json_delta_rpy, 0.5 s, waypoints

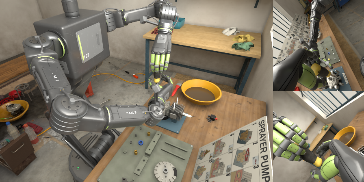R 417 46 1036, -72 70 1, 70 72 -1, 48, tips 15 15 124, 24 79 125, 7 79 126, -10 40 66, -21 39 60. L 411 44 1102, 0 0 -100, -16 99 0, 46, tips 15 -16 124, 21 -77 125, 4 -78 125, -13 -77 121, -28 -80 110. Base. Camera 645 -598 1476, -37 71 -60, 89 45 -2

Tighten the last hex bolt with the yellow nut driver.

{"right": {"position": {"x": 0.0, "y": -0.1, "z": 0.3}, "grip": 0.38, "thumb": {"thumb_x": 0.0, "thumb_y": 5.0, "thumb_z": 1.0}, "index": {"index_x": 0.0, "index_y": -6.1, "index_z": 0.4}, "middle": {"middle_x": 0.0, "middle_y": -7.6, "middle_z": 0.0}, "ring": {"ring_x": 0.0, "ring_y": 0.0, "ring_z": -0.2}, "little": {"little_x": 0.0, "little_y": 0.2, "little_z": -0.3}}, "left": {"position": {"x": 0.2, "y": -0.5, "z": -0.1}, "rotation": {"roll": 0.1, "pitch": 0.0, "yaw": -0.7}, "grip": 0.37, "thumb": {"thumb_x": 0.0, "thumb_y": -6.1, "thumb_z": 0.0}, "index": {"index_x": 0.0, "index_y": 5.1, "index_z": 0.0}, "middle": {"middle_x": 0.0, "middle_y": 6.3, "middle_z": 0.0}, "ring": {"ring_x": 0.0, "ring_y": 6.2, "ring_z": 0.0}, "little": {"little_x": 0.1, "little_y": 5.1, "little_z": -0.2}}}
